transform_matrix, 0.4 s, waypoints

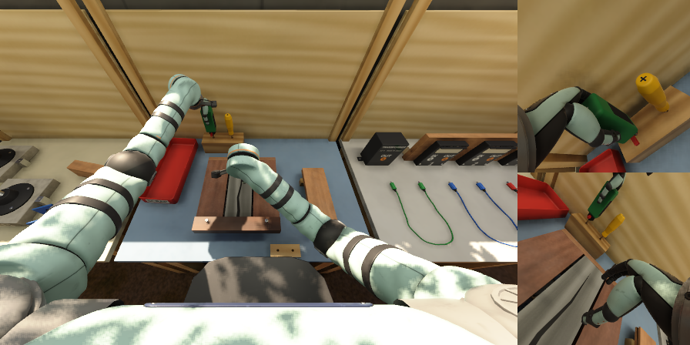R 449 50 957, 0 0 -100, 100 0 0, 65, tips 12 1 104, 18 78 105, 3 78 105. L 695 211 998, 0 -3 -100, -100 -5 0, 36, tips 13 -14 105, 17 -62 105, 3 -63 105. Base. Head 0 52. Camera 91 1 1456, 58 0 -82, 0 -100 0
right matrix: 0.001 1.000 0.002 0.449 1.000 -0.001 0.002 0.050 0.002 0.002 -1.000 0.957; gripper: 0.065; thumb: 0.012 0.001 0.104; index: 0.018 0.078 0.105; middle: 0.003 0.078 0.105
left matrix: 0.051 -0.999 -0.003 0.695 -0.998 -0.051 -0.030 0.211 0.030 0.005 -1.000 0.998; gripper: 0.036; thumb: 0.013 -0.014 0.105; index: 0.017 -0.062 0.105; middle: 0.003 -0.063 0.105
base: 0.000 0.000 0.000
head: -0.001 0.908

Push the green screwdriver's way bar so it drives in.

right gripper: 0.064
left matrix: 0.051 -0.999 -0.003 0.694 -0.998 -0.051 -0.030 0.211 0.030 0.005 -1.000 0.999; gripper: 0.040; thumb: 0.012 -0.012 0.105; index: 0.017 -0.065 0.105; middle: 0.003 -0.065 0.105
head: 0.001 0.906
